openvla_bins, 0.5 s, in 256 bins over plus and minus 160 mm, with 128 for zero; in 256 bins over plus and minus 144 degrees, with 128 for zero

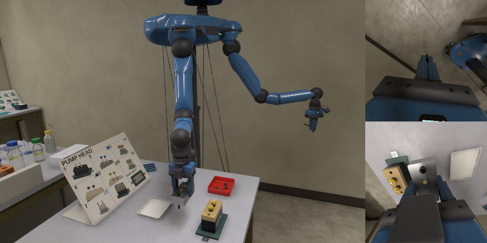R 2 276 956, 5 96 27, -92 -6 39, 54. L 828 43 1534, 4 96 26, -98 9 -16, 5. Base. Camera 659, -4 -96 -26

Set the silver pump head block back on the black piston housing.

170 104 111 128 128 128 108 128 128 128 128 128 128 0 128 128 128
